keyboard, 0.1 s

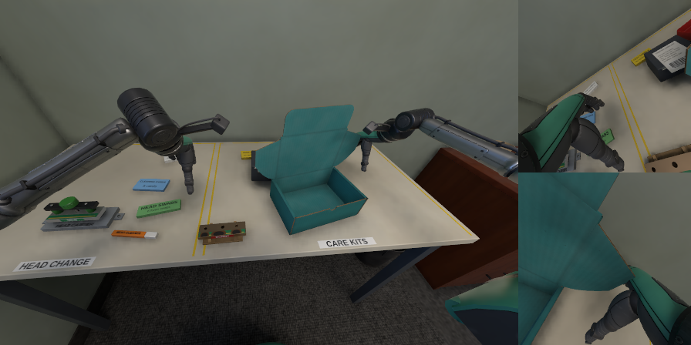R 366 357 525, 0 100 1, -20 -1 98, 96, tips 15 -12 123, 21 106 124, 4 106 125, -13 107 122, -28 104 102. L -168 301 346, 0 100 0, 26 0 -96, 96, tips 15 12 123, 21 -106 124, 4 -106 125, -13 -107 122, -28 -104 102. Base. Head -15 32. Camera 1284, 3 64 77, 100 -4 0

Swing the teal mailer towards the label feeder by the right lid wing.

-
